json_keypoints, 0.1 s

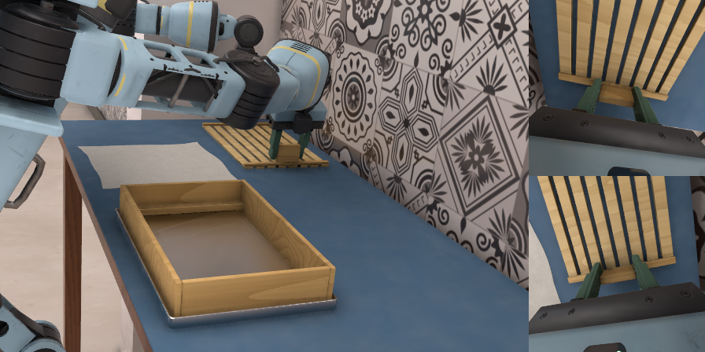R 601 141 30, 1 32 -95, 100 -1 1, 50. L 604 435 30, 0 0 -100, -100 1 0, 49. Base. Camera 4 -1158 453, 37 87 -32, 93 -36 9
{"right": {"points": [599.3, 102.0, 143.9, 566.0, 141.3, 30.0, 635.5, 140.6, 30.7]}, "left": {"points": [604.1, 435.1, 149.6, 569.6, 435.1, 29.6, 639.1, 434.5, 29.7]}, "base": [0.0, 0.0, 0.000]}

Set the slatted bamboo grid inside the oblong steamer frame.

{"right": {"points": [599.2, 102.0, 151.9, 570.9, 141.3, 38.1, 630.5, 140.7, 38.6]}, "left": {"points": [603.7, 435.2, 157.6, 574.6, 435.0, 37.5, 634.1, 434.6, 37.8]}, "base": [0.0, -0.1, 0.000]}
